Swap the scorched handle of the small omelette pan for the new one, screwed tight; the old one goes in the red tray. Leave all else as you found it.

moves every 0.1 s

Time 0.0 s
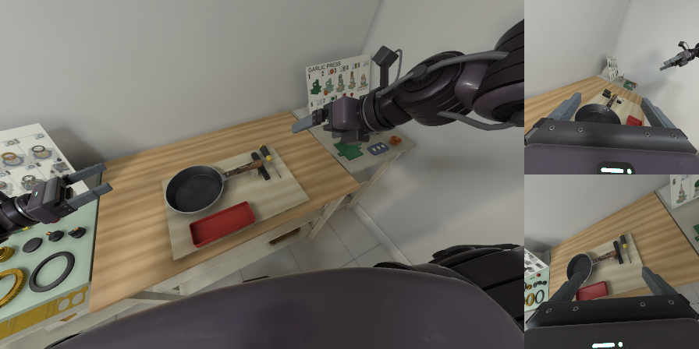C553 R535567335458573554591534525110e630536269 L405588317573507568567475430110e388585199

R501499499 L501499499
B501497506
B504490520
B508482538
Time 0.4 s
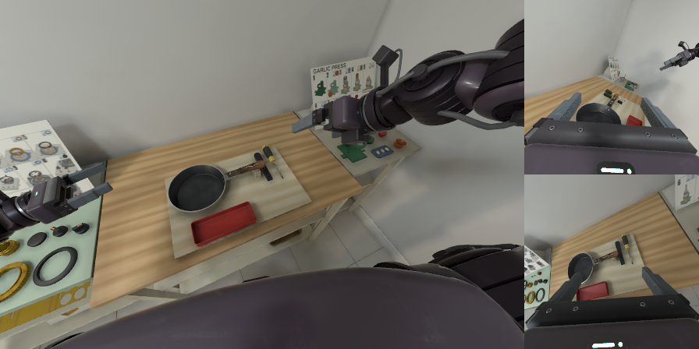C553 R536567335458573554591533525110e631536270 L406588318573507568567475430110e389585200

B512476552
B513474557
B512476552
B509481540
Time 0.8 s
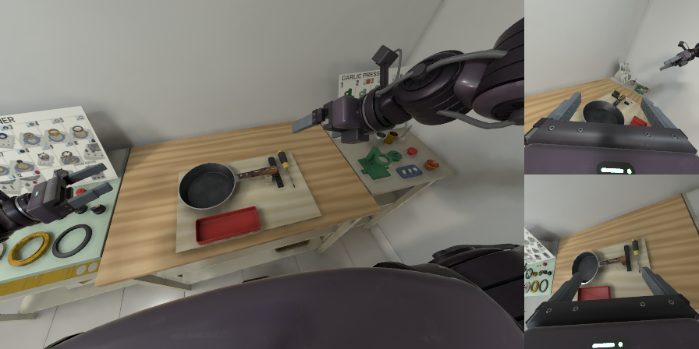C553 R535567335458573553591534525110e629535266 L405588317573507568567475430110e386585200

B505489523
hold
hold
hold
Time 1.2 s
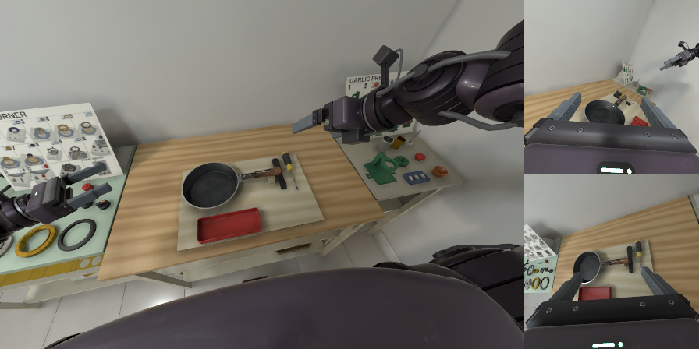C553 R535567335458573554591534525110e630536269 L406588317573507568567475430110e389585199

hold
hold
hold
hold
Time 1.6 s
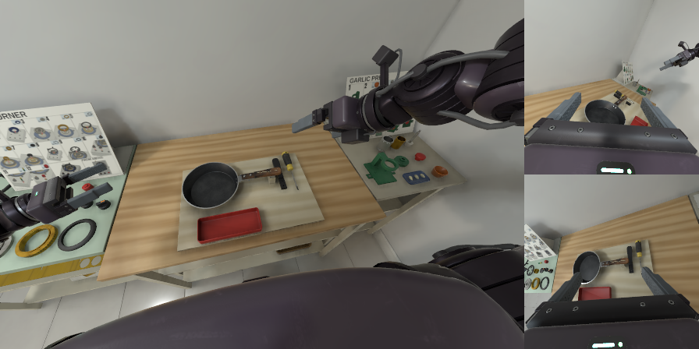C553 R535567335458573553591534525110e630535269 L405588317573507568567475430110e388585199

hold
hold
hold
hold
R502500500
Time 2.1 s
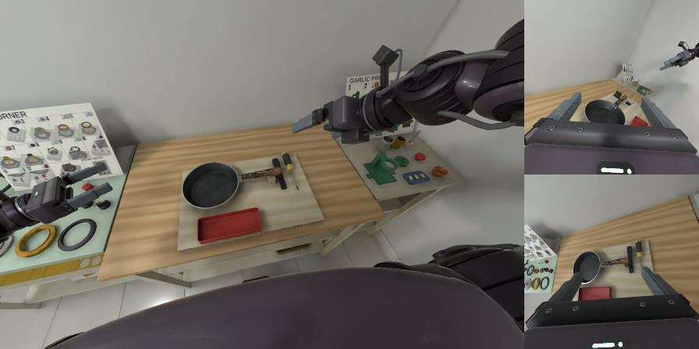C553 R535567335458573553591534525110e630536269 L405588317573507568567475430110e389585199

R503500501500501500500
R505501502500502501500
R506501503500502501500
R507501505500503502500
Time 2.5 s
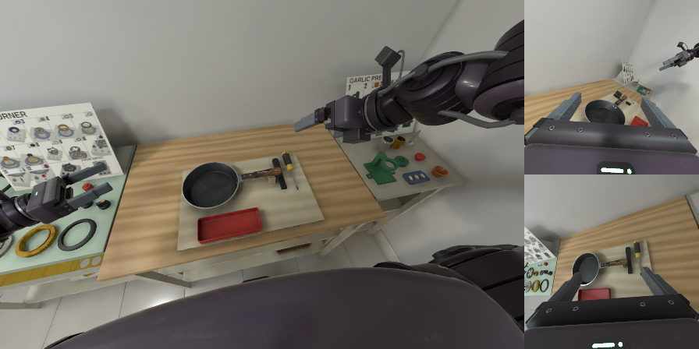C553 R537567337459573554591535523110e630537269 L405588317573507568567475430110e389585199

R508502506500503502500e501503496
R509503507500504502500e502504496
R510503508500504502500e502506497
R511505508499504502500e502508498
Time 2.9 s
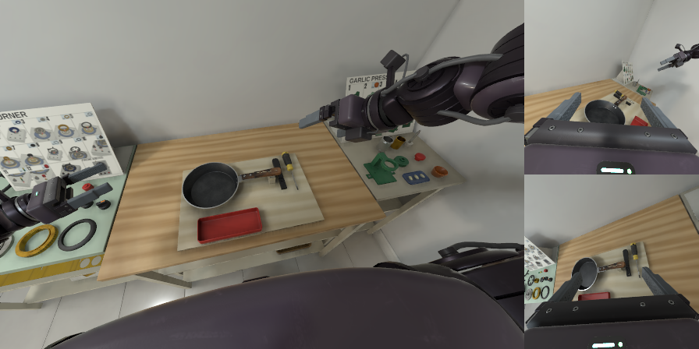C553 R540569340459572556591537518110e631540268 L405588317573507568567475430110e389585199

R510506509500504502500e501509499
R510508509499505503500e501510499
R509509509499505503500
R508509509499504502500
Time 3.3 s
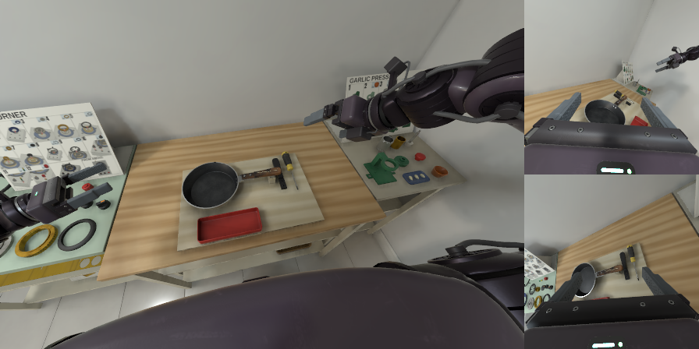C553 R545573345460571558590542511110e632545267 L405588317573507568567475430110e388585199

R506512509499503502500
R505513509499503502500e499515505 Le499499501
R503514508498503502500e499516508
R500515509
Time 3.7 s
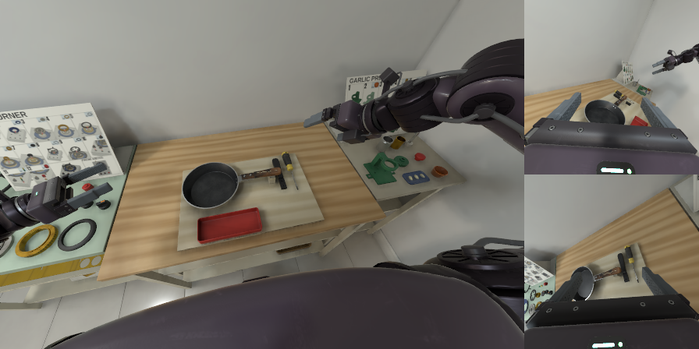C553 R546578349461571558589544506110e631551269 L405588317573507568567475430110e388585199

R497518508498501501500e497512510
R495519506498500500500e496511511
R494517506499500499500e494512514
R492517505499499498500e493511516
